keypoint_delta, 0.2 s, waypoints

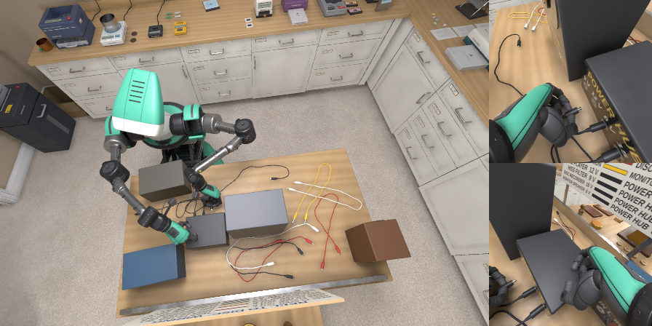R -284 1006 144, 27 94 22, 65 -1 -76, 12, tips 18 28 104, 18 65 106, 6 44 67, -9 40 59, -21 40 54. L -223 1080 269, -21 85 -48, -95 -29 -11, 1, tips 18 -35 106, 18 -57 108, 7 -45 62, -10 -43 56, -22 -42 51. Base. Camera 1110, -5 90 43, 100 5 0

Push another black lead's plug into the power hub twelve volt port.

R503512497497499504502499497t499498502i500502501m500500500r499502501l500501500 L503501489503503506494500505t504478485i506523481m500500500r500500500l501500500 B500500500
